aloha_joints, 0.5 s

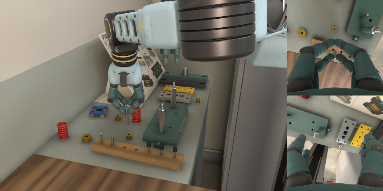R joints 100 35 -95 121 -83 86 -23, 361 -67 1017, 0 0 -100, 32 -95 0, 112, tips 19 -66 131, 19 66 131, -19 66 131, -19 -66 131. L joints 97 72 -106 123 -88 70 -116, 408 229 954, 6 -20 -98, -97 -26 0, 0, tips 19 5 131, 19 -8 131, -19 -10 131, -19 10 131. Torso joints 727. Base. Camera 166 850 1273, 28 -87 -40, -95 -30 -1
[1.694, 1.250, -1.856, 2.139, -1.540, 1.214, -2.018, 0.00, 0.019, 0.005, 0.131, 0.019, -0.008, 0.131, -0.019, -0.010, 0.131, -0.019, 0.010, 0.131, 1.745, 0.605, -1.663, 2.114, -1.446, 1.504, -0.399, 1.00, 0.019, -0.066, 0.131, 0.019, 0.066, 0.131, -0.019, 0.066, 0.131, -0.019, -0.066, 0.131, 0.727, 0.000, 0.000, 0.000]

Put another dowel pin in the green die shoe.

[1.727, 1.007, -1.816, 2.341, -1.471, 1.255, -2.162, 0.00, 0.019, 0.002, 0.130, 0.019, -0.004, 0.128, -0.019, -0.005, 0.129, -0.019, 0.005, 0.129, 1.744, 0.604, -1.664, 2.114, -1.448, 1.502, -0.398, 1.00, 0.019, -0.066, 0.131, 0.019, 0.066, 0.131, -0.019, 0.066, 0.131, -0.019, -0.066, 0.131, 0.728, 0.000, 0.000, 0.000]
